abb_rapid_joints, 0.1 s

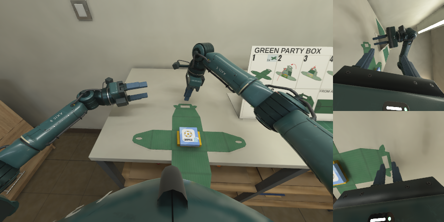R joints 74 12 -59 55 -111 96 -52, 596 -78 917, 0 17 -98, 100 0 0, 18. L joints 37 44 -40 92 -42 43 -15, 533 106 992, 31 -95 0, -40 -13 90, 76. Torso joints 370. Base. Head 2 45. Camera 111 3 1300, 71 2 -71, 3 -100 0
T_ROB_R: MoveAbsJ [73.7,11.7,-59.2,55.3,-111.0,96.1,-52.3], vmax, fine, tool0;
T_ROB_R: g_MoveTo 18.1;
T_ROB_L: MoveAbsJ [36.6,44.5,-40.2,92.4,-42.3,42.8,-15.3], vmax, fine, tool0;
T_ROB_L: g_MoveTo 75.8;
Set_torso [369.7];
Set_base [0.0,0.0,0.0];
Set_head [1.9,45.0];

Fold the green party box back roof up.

T_ROB_R: MoveAbsJ [73.0,11.6,-59.6,54.7,-111.3,95.0,-53.0], vmax, fine, tool0;
T_ROB_L: MoveAbsJ [36.7,44.5,-40.3,92.4,-42.4,42.7,-15.2], vmax, fine, tool0;
Set_base [-0.1,0.0,0.0];
